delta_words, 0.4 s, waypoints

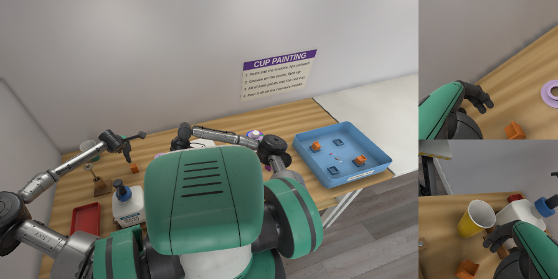R -156 751 490, 0 100 2, -62 2 -79, 51, tips 15 14 124, 24 80 126, 7 80 125, -10 40 66, -22 39 60. L -369 730 618, -1 100 0, 36 0 -93, 50, tips 15 -14 124, 24 -79 125, 6 -79 125, -10 -40 66, -21 -39 59. Base. Camera 848, -2 72 69, 100 3 0

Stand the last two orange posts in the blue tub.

R right 3 down 61 away 1 tipaway 0 close 1t500500500r500500500l500500500 L right 2 down 83 near 3 tipaway 0t500499500l500500500 B500500500
